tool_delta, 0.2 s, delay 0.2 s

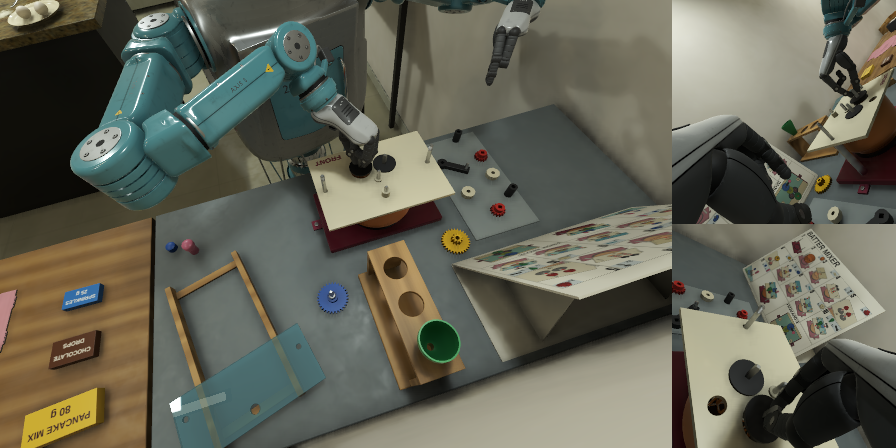R 9 451 398, 4 100 -2, 82 -4 -57, 0, tips 16 39 123, 17 55 125, 6 45 63. L 285 411 567, -20 87 -46, 35 50 79, 18, tips 15 -24 124, 15 -70 125, 6 -44 74. Base. Camera 603, -7 87 49, 100 8 0

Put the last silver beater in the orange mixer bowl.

R500500508500500500501t501511496i501489496m500500500 L500500500500500500501t500500500i500500500m500500501 B500500500
